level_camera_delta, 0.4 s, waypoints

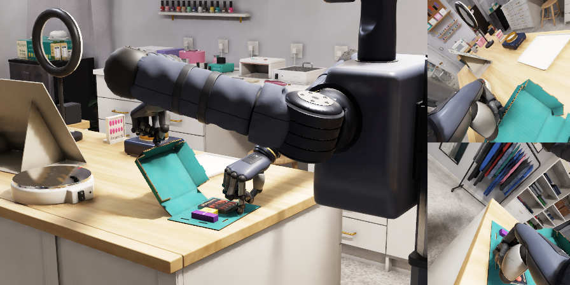R 53 523 1543, -24 97 -7, -71 -22 -67, 0, tips 21 44 80, 17 46 124, 6 43 74, -10 40 67, -22 39 60. L -146 393 1648, -1 100 0, 53 1 -85, 0, tips 21 -44 81, 17 -47 124, 6 -44 74, -10 -40 66, -22 -39 60. Base. Camera 538, 0 23 97, 100 2 0

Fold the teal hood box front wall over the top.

R501509500501500499500t500501501i499504501m501500500r500500500l500500501 L571474455499500499500t500500500i500503499m500500500r500500500l500500501 B500500500
